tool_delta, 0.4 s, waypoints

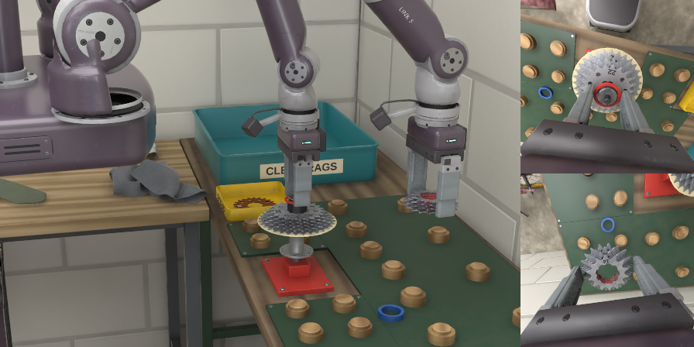R 266 466 1219, 0 100 0, -29 0 96, 84. L 66 516 1369, 0 100 0, -24 0 97, 45. Base. Camera 670, 0 33 94, 100 0 0

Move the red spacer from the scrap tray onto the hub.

R500501499500500499488 L500500504500501499493 B501501500
